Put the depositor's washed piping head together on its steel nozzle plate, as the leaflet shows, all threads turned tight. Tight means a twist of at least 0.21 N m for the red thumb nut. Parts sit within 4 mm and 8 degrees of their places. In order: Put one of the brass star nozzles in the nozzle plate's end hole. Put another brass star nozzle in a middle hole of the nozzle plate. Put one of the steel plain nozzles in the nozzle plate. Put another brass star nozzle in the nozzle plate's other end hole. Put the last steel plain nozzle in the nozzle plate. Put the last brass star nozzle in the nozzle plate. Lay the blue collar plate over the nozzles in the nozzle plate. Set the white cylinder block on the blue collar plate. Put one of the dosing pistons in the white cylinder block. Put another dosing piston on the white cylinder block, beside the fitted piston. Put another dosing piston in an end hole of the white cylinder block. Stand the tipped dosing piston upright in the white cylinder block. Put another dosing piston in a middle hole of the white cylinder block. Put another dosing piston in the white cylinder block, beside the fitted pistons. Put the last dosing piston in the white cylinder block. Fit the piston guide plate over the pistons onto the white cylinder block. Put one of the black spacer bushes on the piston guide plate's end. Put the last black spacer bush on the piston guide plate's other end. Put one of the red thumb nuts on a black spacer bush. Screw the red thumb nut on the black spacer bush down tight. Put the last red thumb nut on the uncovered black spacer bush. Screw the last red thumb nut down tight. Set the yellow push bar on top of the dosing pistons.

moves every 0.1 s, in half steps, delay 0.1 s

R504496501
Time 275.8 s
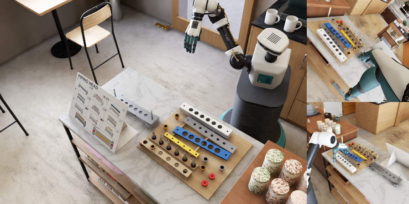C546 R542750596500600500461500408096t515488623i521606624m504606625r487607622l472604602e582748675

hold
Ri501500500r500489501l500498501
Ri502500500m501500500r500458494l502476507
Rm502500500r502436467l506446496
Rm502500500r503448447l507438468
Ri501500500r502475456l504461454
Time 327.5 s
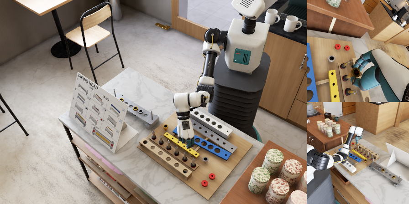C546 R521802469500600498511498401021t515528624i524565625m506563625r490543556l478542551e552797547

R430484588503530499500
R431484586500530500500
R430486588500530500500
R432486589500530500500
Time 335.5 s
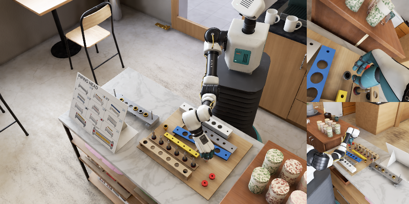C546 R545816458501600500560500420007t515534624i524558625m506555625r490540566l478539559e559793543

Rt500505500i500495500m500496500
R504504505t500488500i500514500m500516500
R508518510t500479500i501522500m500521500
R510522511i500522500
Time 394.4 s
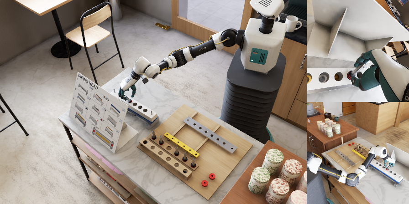C546 R444804554500600500406500466028t515528624i523570625m507573625r490540565l479539559e520787615

R565496409498498499500t500504500i500500499r500501500l500500499
R568502404t501509498i500498499m500497499r500500497l500500498
R568506408t500501500i500498500m500499500r500501500l500501500
R570508409t500496500m500497500r500500501l500500501
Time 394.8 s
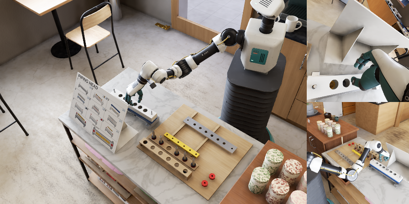C546 R456802536500600500406500465025t515529624i523569625m506571625r490540565l479539559e526795596

R568508411500498500500
R567510410
R567512410500498500500
R569514406
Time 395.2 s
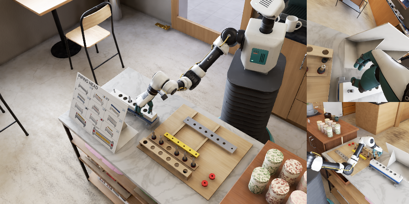C546 R469804517501600500407500464027t515526624i523568625m506568625r490540566l479539560e537799576

R567514410
R563514412499498502500
R552522429
R538528451
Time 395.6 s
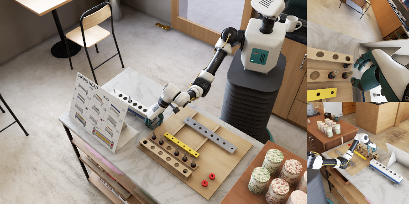C546 R483808498500600500407500463027t515525624i523568625m506568625r490540566l479539560e551798560

R521520475
hold
hold
R503496502
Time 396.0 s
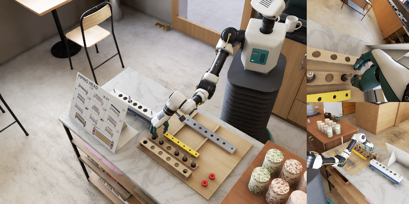C546 R488812491500600499407500463027t515525624i523568625m506568625r490540566l479539560e555799557

hold
hold
R504512500500498500500
R504526500
R503534502
